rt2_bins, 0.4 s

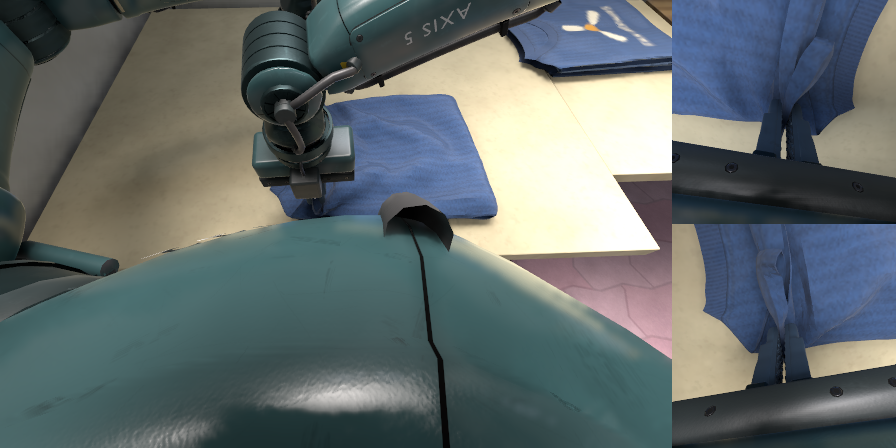R 310 91 817, 13 -2 -99, 25 -97 5, 5. L 505 138 816, 1 -6 -100, -24 97 -6, 7. Base. Head 12 62. Camera 92 13 1155, 46 10 -88, 21 -98 0

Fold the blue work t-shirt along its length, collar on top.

0 128 128 127 128 128 128 255 128 128 127 129 128 128 241 128 128 128 128 128
